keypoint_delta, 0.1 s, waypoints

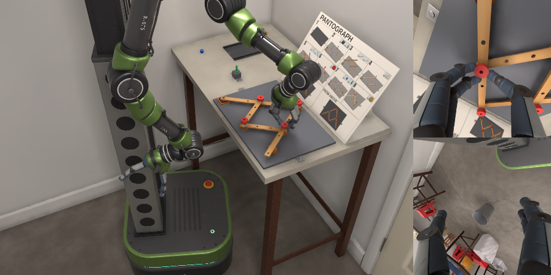R -264 1151 992, -52 84 -14, 85 52 -1, 126, tips 0 -75 146, 12 74 147, -12 74 147. L 229 1014 1136, 10 99 2, -83 7 55, 12, tips 0 16 145, 12 -18 146, -12 -7 145. Base. Camera 1869, -3 69 73, 100 4 0

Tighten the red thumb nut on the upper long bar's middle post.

R499500499501501501502500501 L501499496515498500485501502t500491497i500510497m500504498 B500500500
